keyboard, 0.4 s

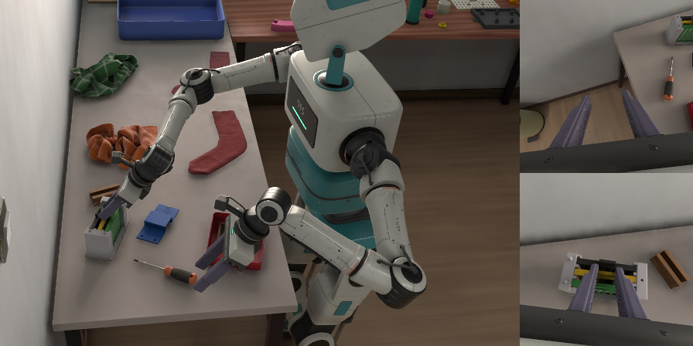R -329 1290 1350, -57 81 9, 15 0 99, 29. L -47 1126 990, -54 84 0, 0 0 100, 54. Base. Camera 1403, 5 64 77, 100 -7 0

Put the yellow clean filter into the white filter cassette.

R> z21 L> z20
